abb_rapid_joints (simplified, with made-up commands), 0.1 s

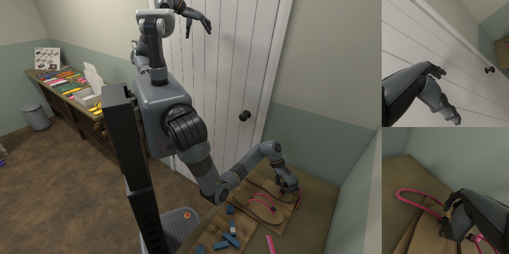R joints 12 10 -22 85 -25 -96 87, 534 -267 52, -7 -6 -100, 39 -92 3, 9, tips 17 29 107, 26 64 109, 6 44 75, -13 40 66. L joints -22 92 87 125 108 -97 12, 354 372 659, 27 19 -95, -91 37 -19, 96, tips 17 13 122, 29 -106 123, 6 -107 125, -18 -107 121. Torso joints 762. Base. Camera -68 -663 848, 27 77 -58, 94 -35 -3
T_ROB_R: MoveAbsJ [11.6,9.7,-22.3,85.2,-25.4,-96.3,86.7], v10, fine, tool0;
T_ROB_R: g_MoveTo 8.7;
T_ROB_R: Set_thumb [17.2,28.7,107.4];
T_ROB_R: Set_index [25.5,64.0,108.9];
T_ROB_R: Set_middle [5.6,43.9,74.8];
T_ROB_R: Set_ring [-13.1,40.5,66.2];
T_ROB_L: MoveAbsJ [-22.1,91.8,86.8,125.0,107.6,-96.8,11.9], v10, fine, tool0;
T_ROB_L: g_MoveTo 96.0;
T_ROB_L: Set_thumb [16.9,12.7,121.9];
T_ROB_L: Set_index [29.1,-106.0,123.5];
T_ROB_L: Set_middle [5.6,-106.9,124.6];
T_ROB_L: Set_ring [-18.0,-107.0,121.0];
Set_torso [761.9];
Set_base [0.0,0.0,0.0];

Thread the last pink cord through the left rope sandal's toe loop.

T_ROB_R: MoveAbsJ [6.9,14.1,-23.0,93.9,-21.8,-89.3,77.0], v400, fine, tool0;
T_ROB_R: g_MoveTo 8.5;
T_ROB_R: Set_thumb [17.1,28.1,107.5];
T_ROB_R: Set_index [25.5,64.4,108.9];
T_ROB_R: Set_middle [5.6,43.6,74.1];
T_ROB_R: Set_ring [-13.5,40.5,66.4];
T_ROB_L: MoveAbsJ [-22.1,91.7,86.7,125.0,107.6,-96.8,11.8], v10, fine, tool0;
